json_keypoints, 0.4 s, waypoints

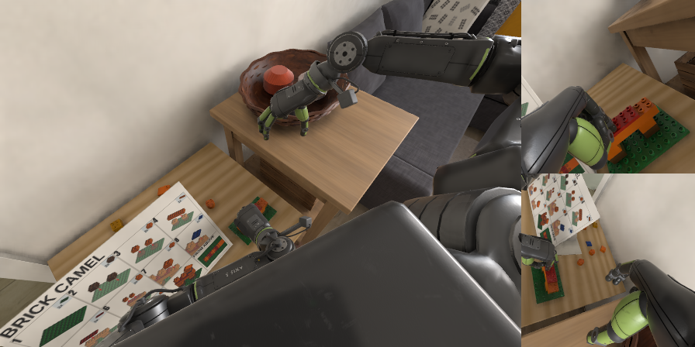R 397 -254 1020, 0 -1 -100, 38 92 -1, 84, tips 16 -4 124, 23 94 126, 6 97 125, -10 41 66, -22 39 59. L 307 -107 783, 33 1 -94, -92 -22 -33, 0, tips 21 -44 81, 17 -48 124, 6 -44 75, -10 -40 66, -22 -38 60. Base. Head -26 58. Camera 82 -32 1424, 48 -23 -85, -44 -90 0
{"right": {"points": [397.7, -253.5, 1140.1, 377.4, -302.3, 1020.5, 417.3, -206.3, 1019.7], "thumb": [15.5, -3.6, 124.5], "index": [23.1, 94.0, 125.6], "middle": [5.8, 96.8, 125.4], "ring": [-10.3, 40.6, 66.0], "little": [-21.8, 39.3, 59.3]}, "left": {"points": [266.7, -107.5, 896.2, 297.5, -108.7, 779.8, 315.9, -104.4, 786.3], "thumb": [21.2, -43.9, 80.5], "index": [17.2, -47.6, 124.5], "middle": [6.1, -43.8, 74.5], "ring": [-9.6, -40.4, 65.9], "little": [-22.4, -38.4, 60.1]}, "base": [0.0, 0.0, 0.000], "head": [-0.452, 1.009]}

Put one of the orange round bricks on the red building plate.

{"right": {"points": [399.1, -252.9, 1139.9, 383.9, -289.1, 1020.2, 413.2, -218.3, 1019.6], "thumb": [15.2, 8.7, 124.6], "index": [23.5, 83.1, 125.3], "middle": [5.8, 80.3, 125.5], "ring": [-10.4, 40.6, 65.9], "little": [-21.5, 39.5, 59.3]}, "left": {"points": [291.3, -103.4, 936.1, 317.0, -100.5, 818.5, 335.6, -96.2, 824.3], "thumb": [21.4, -44.0, 79.8], "index": [17.1, -49.2, 124.6], "middle": [6.1, -43.8, 74.4], "ring": [-9.7, -40.4, 65.8], "little": [-22.4, -38.4, 60.0]}, "base": [0.1, -0.1, 0.000]}
